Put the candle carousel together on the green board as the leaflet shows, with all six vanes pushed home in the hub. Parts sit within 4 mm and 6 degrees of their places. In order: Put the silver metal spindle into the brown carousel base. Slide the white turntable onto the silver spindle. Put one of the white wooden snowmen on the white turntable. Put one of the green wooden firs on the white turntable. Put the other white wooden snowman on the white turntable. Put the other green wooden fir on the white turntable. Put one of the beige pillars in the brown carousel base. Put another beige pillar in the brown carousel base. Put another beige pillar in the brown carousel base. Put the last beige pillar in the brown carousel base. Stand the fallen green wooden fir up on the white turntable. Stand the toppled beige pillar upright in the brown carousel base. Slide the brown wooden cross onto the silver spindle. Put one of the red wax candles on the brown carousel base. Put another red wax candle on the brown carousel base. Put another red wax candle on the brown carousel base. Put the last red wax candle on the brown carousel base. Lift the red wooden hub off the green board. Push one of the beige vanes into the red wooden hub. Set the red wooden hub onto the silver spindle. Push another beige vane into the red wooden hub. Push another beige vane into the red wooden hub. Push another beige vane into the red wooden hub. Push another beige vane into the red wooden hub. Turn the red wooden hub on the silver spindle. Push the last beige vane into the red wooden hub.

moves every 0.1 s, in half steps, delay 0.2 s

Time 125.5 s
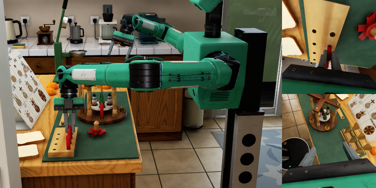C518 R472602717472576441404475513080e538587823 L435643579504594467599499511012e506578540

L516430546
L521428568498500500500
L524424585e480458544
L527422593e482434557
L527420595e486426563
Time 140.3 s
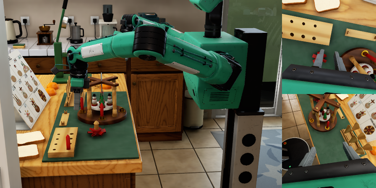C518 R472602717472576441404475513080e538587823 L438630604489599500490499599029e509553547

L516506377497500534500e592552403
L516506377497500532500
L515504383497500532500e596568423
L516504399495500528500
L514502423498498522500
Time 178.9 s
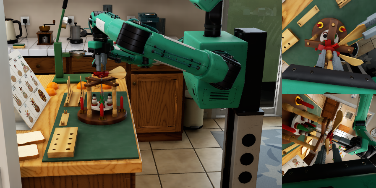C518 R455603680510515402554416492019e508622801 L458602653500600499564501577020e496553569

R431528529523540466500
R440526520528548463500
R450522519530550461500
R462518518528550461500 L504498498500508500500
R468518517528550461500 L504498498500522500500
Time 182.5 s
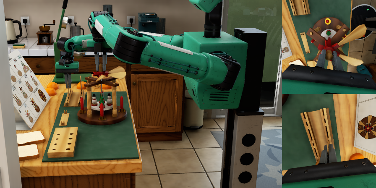C518 R409639709499600500400499490002e480586771 L458602653499600499599500483020e493561569

R530442485484472523500
R540444482477460534500
R547446476472450541500e553502579
R549448473470446543500e555516578
R549450469470446541500e553528570
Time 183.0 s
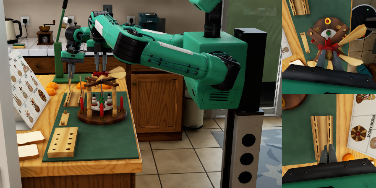C518 R414625706484598487406481472002e486583782 L458602653500600499598500483020e493561569

R549458467468446541500e554534564
R549464467468446541500e553536555
R548466466470448543500
R548470464470448543500
R548474464468446541500
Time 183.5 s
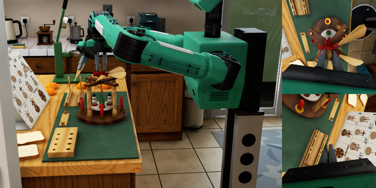C518 R428613698465578448445438444002e501588801 L458602653499600499599500483020e493561569

R550480465468446541500
R550482465468446543500
R552484465470446543500
R552486465470448541500
R554486465468448541500
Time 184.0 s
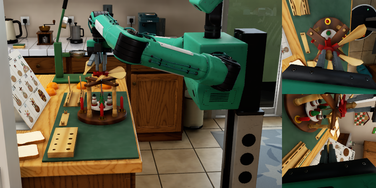C518 R441607689476544414504412453002e511601808 L458602653500600499599500483020e493562569

R553486467470452537500
R549490469477460532500
R533496471486476519500
R514498475495490506500
hold
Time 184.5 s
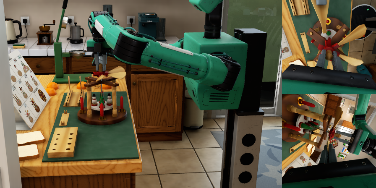C518 R454603681507516402550414490002e509620803 L458602653500600499599500483020e494561569

R503500494
hold
hold
hold
R501500494498504502500
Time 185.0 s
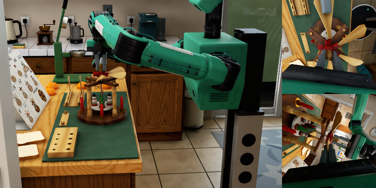C518 R456604678511514402552415494002e507622801 L458602653499600499598500483020e493561569

R499500490494506501500
R499500488494506501500
R501500488
R503500486
R502498498 L502498498500500500500
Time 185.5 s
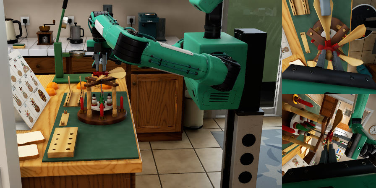C518 R455604677508511401553415495002e508623801 L458602653500600498599500483020e493561569

hold
hold
hold
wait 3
R500498498498500500500
R498498498494498497500
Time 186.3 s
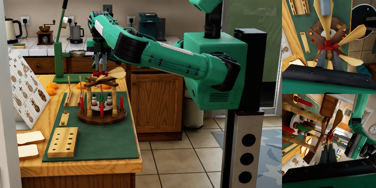C518 R455604677508511401553415495002e508623801 L458602653500600498599500483020e493561569

R501500494
R503500490
R503500486
R503498486
R503498486
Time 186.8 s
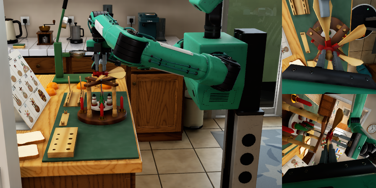C518 R455604676509508401552414497002e508625800 L458602653500600498599500483020e493561569

R505498486
R505498486
R505500486
R503500490
hold
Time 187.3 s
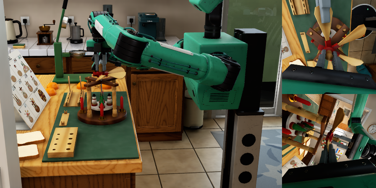C518 R455604673508509401552415497002e506625798 L458602653500600498599500483020e493561569

hold
R505498494500500500517
hold
hold
hold
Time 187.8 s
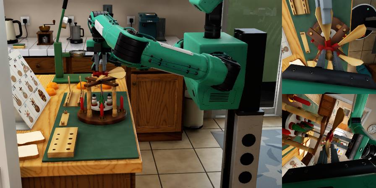C518 R455605672509508401552414497019e506625798 L458602653500600498599500483020e493561569

R502498500
R497496530
R493492572500500500505
R488494583505508492500
R482502565512520481500
R471510547521532472500
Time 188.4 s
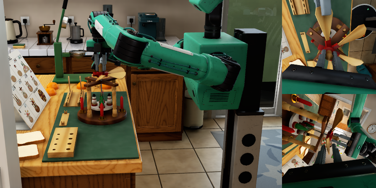C518 R454604679509508401552414497024e509625801 L458602652500600498599500483020e493561569

R466518537526542464500
R464520537528546461500
R464522539530548459500
R464524541530548459500 L502498498500510500500
R468524541528548459500 L502498498500526500500
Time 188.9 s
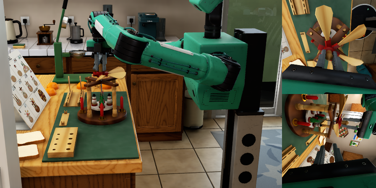C518 R446608693483528406521407469024e518610812 L458602653500600498599500483020e494561569

R468524543528548459500 L502498498502544500500
R470524543528548459500 L502498498502558498500
R472524543530548457500 L502498496502566498500e496514500
R472524543530548457500 L502498498502568498500
R473524546530548459500 L502498498502568500500
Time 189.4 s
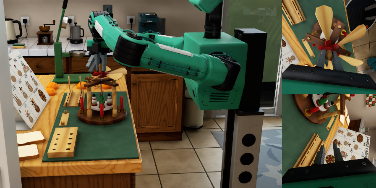C518 R436615705463562431467421448024e517597813 L458602653500600499589500454020e493564569

R476522544528548459500 L502498498502568500500
R478520542528548457500e444468454 L502498498500558498500
R482520540530546457500 L502498498500544498500
R484520541530546459500 L504498498500526500500
R484518541528546459500 L504500496500510500500
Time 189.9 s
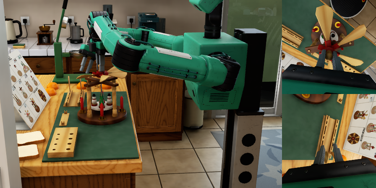C518 R428622718471590468419459458024e505589805 L457602653501600500545500411020e491568568

R487512533524538464500
R492510523519528472500
R497506512512518483500
R502500504
hold
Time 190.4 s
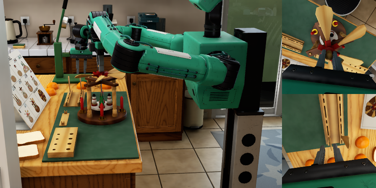C518 R423626729498600497401497487024e493584792 L457602652501600500534500406020e491568569

hold
hold
R500520496
R499544494500498500500
R500552496
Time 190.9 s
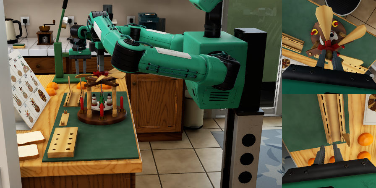C518 R423627730500600499400500491024e492584791 L458602653501600500534500406020e491568569

R502546498
R504532498
R502518498500500500476
hold
hold
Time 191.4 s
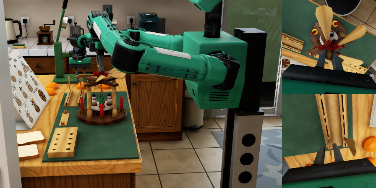C518 R422639729500600499401500490024e492589791 L457602653501600500534500406020e491568569

hold
R504494498
R504472498
R503450494500498504500
R508446483493486513500
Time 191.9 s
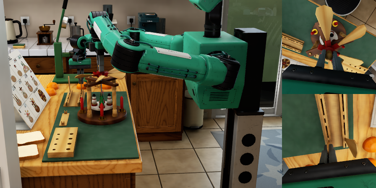C518 R422639729501600499401500490002e492590791 L458602653501600500534500406020e491568569

R515456467484470525500
R522466456475458534500
R525472448470452539500
R528472444468448541500
R530470443468448543500
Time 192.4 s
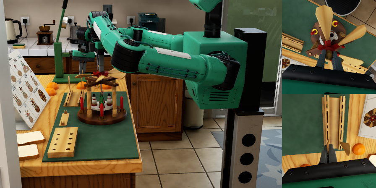C518 R425628723485598486406482471002e497588797 L458602652501600500534500406020e491568569

R532468443470448543500e544518539
R536466441470448543500
R538464441468448543500
R540466442468446543500
R540466444470448543500
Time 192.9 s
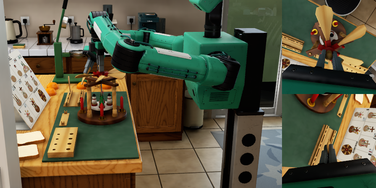C518 R433620708466578448444438445002e510594808 L458602653501600500534500406020e491569569

R542464444467448545500 L502498498
R544466444468446543500
R543468446470446543500
R543468448470448541500
R545468450470448541500
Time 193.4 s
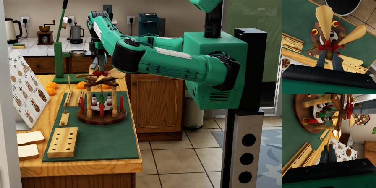C518 R444611693476544414503412454002e516603812 L458602653501600500534500406020e491569569

R543470454470452537500
R536476461475460532500
R523486470486476519500
R512496477495492508500
R506498484
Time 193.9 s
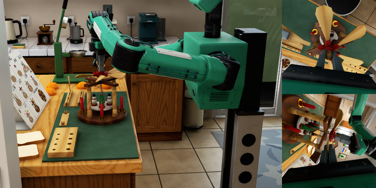C518 R455604681508516402549413490002e510620803 L457602653501600500534500406020e491569569

hold
hold
hold
R502500496
R501500492
R499500488
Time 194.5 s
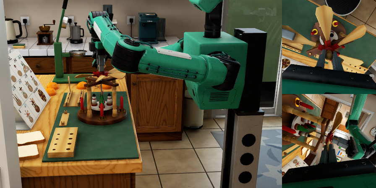C518 R456603678511514402552415493002e508622801 L458602653501600500534500406020e491569569

R499498486500498500500
R501498486
R503500488
R503500486
R506500484
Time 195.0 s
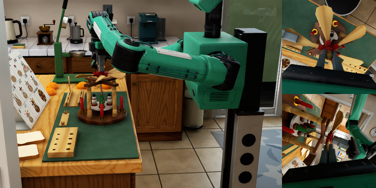C518 R455604676512514402552415494002e506622799 L457602652501600500534500406020e491569569

R504498500 L502498498
hold
hold
hold
L504498498498500500500
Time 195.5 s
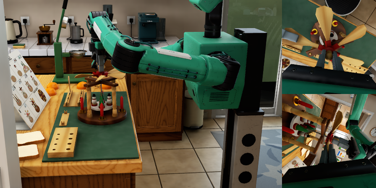C518 R456604675512514402552415494002e506623799 L457602652501600501534500406020e491569568

R502498498
hold
R500500500498500500500
R498500498496500500500
R501500494
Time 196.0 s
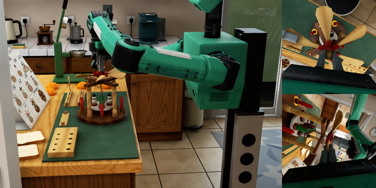C518 R455604675512514402552415494002e506623799 L458602652502600500534499406020e491569569

R503500488
R503500486 L502498498
R502498498 L502498498500500500500
hold
hold
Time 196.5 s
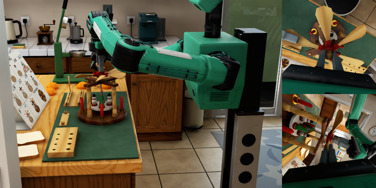C518 R455604675512512401552415496002e505624798 L458602652502600499535499406020e491569569

R504498496
hold
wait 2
R504498496
R506498497
hold
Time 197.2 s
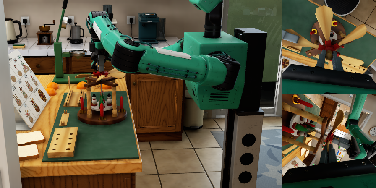C518 R455604675511512401552415495002e506624798 L458602652502600499534499406020e491569569

hold
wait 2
R503498494
R505498490
R505498486
R505498486
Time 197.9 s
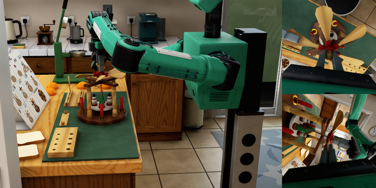C518 R455604674512512401552415495002e506624798 L457602652502600500534499406020e491569569

R506498484
R505498486
R503500486
R503498488
R505498492
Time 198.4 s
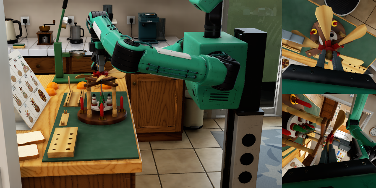C518 R456605671511513401552415495002e504624797 L458602652502600499534499406020e491569569

R502498498 L502498498
hold
hold
hold
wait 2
R504498496
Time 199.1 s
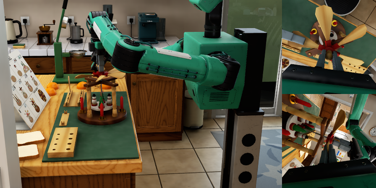C518 R456605671512512401552415495002e504624796 L457602652502600499534499406020e491569569

hold
R505498494500500500517
hold
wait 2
R501496506
R498492542
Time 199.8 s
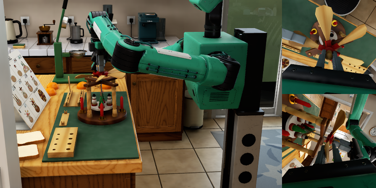C518 R456605670512512401552415495019e504624796 L457602652502600500534499406020e491569569

R492490578502502498505
R480496580507512491500
R468506559514524479500 L504498498498500500500
R458514542523536470500
R452520536528544465500 L502498496500502500500
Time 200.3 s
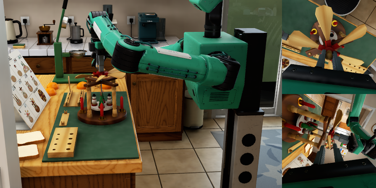C518 R452604685506515401547412489024e510621803 L458602652502600499534499406020e491569569

R450522537528548463500 L502498496500514500500e502490502
R450522539530550461500 L504498498500532500500e506480499
R450522541530550461500 L504498500502550500500
R450524541530550459500 L502498498502562500500e498506502
R452526541528550459500 L502498498502568500500
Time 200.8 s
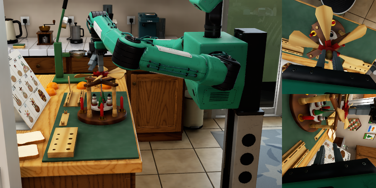C518 R438610696476543413503411455024e515606810 L458602652502600499518499402020e492566568

R454524544528550459500 L504498500504568500500
R456524544528548459500 L504498502504568500500
R456524544530548459500 L504498500502566502500e496512502
R459524544530548459500 L504498500502554500500
R461522544530550459500 L504498498502540500500
